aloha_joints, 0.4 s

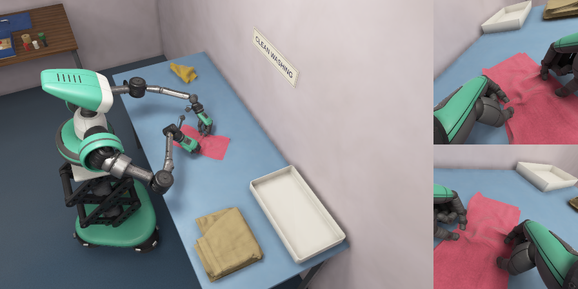R joints 67 38 -75 111 25 -94 124, 540 -109 816, 24 25 -94, 63 -78 -4, 17, tips 15 26 124, 15 73 125, 6 43 74, -10 41 66, -21 39 59. L joints 87 11 -89 44 117 -52 -26, 629 -34 813, -27 -21 -94, -62 78 0, 1, tips 18 -36 123, 16 -60 124, 7 -43 72, -10 -41 65, -22 -40 59. Torso joints 206. Base. Camera 124 -1248 2320, 28 57 -77, 91 -42 2
[1.511, 0.195, -1.556, 0.762, 2.040, -0.913, -0.460, 0.01, 0.018, -0.036, 0.123, 0.016, -0.060, 0.124, 0.007, -0.043, 0.072, -0.010, -0.041, 0.065, -0.022, -0.040, 0.059, 1.172, 0.670, -1.311, 1.930, 0.436, -1.646, 2.162, 0.18, 0.015, 0.026, 0.124, 0.015, 0.073, 0.125, 0.006, 0.043, 0.074, -0.010, 0.041, 0.066, -0.021, 0.039, 0.059, 0.206, 0.000, 0.000, 0.000]

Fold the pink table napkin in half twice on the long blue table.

[1.501, 0.185, -1.556, 0.744, 2.041, -0.913, -0.474, 0.05, 0.015, -0.033, 0.124, 0.015, -0.063, 0.125, 0.007, -0.043, 0.073, -0.010, -0.041, 0.065, -0.021, -0.040, 0.058, 1.172, 0.670, -1.309, 1.920, 0.440, -1.640, 2.157, 0.02, 0.016, 0.039, 0.121, 0.017, 0.062, 0.123, 0.007, 0.043, 0.071, -0.010, 0.041, 0.063, -0.021, 0.039, 0.056, 0.206, 0.000, 0.000, 0.000]
